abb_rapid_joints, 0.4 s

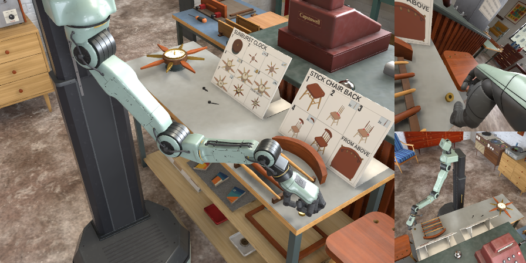R joints -33 37 68 2 -68 -3, 683 425 37, 0 1 -100, 81 59 1, 21, tips 22 28 129, 23 84 130, 8 52 90, -13 49 80. Torso joints 582. Base. Camera 1368 -321 1105, -71 38 -60, 50 86 -5
MoveAbsJ [-33.1,36.9,68.2,2.0,-67.8,-2.9], vmax, fine, tool0;
g_MoveTo 21.4;
Set_thumb [22.0,28.0,128.9];
Set_index [22.6,84.4,130.3];
Set_middle [8.2,52.5,89.7];
Set_ring [-13.5,48.7,79.8];
Set_torso [581.8];
Set_base [0.0,0.0,0.0];

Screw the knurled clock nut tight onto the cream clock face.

MoveAbsJ [-33.0,36.8,68.0,1.6,-66.8,-2.6], vmax, fine, tool0;
g_MoveTo 21.3;
Set_thumb [22.1,27.4,128.3];
Set_index [22.5,84.6,130.3];
Set_middle [8.2,52.5,89.8];
Set_ring [-13.5,48.8,79.8];
Set_base [0.1,0.0,0.0];
